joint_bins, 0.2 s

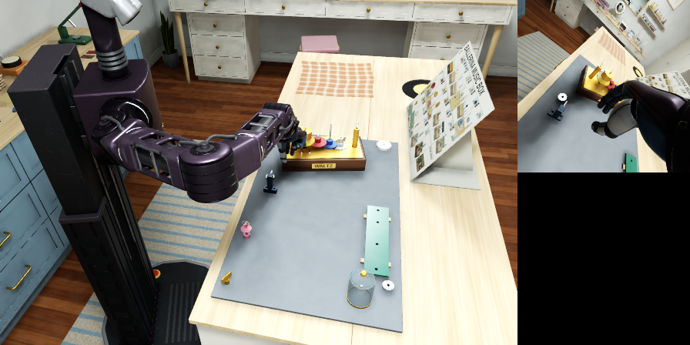R joints 112 51 -112 119 97 -42 3, 459 -87 1041, 0 0 -100, 47 88 0, 23, tips 13 22 104, 20 59 105, 5 57 105, -8 34 55, -18 33 50. Torso joints 683. Base. Camera 346 -948 1704, 3 77 -64, 100 -8 -5

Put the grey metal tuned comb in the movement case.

132 126 121 143 86 128 192 78 128 128 128 128 128 128 128 128 128 128 128 128 128 128 128 128 128 128 128
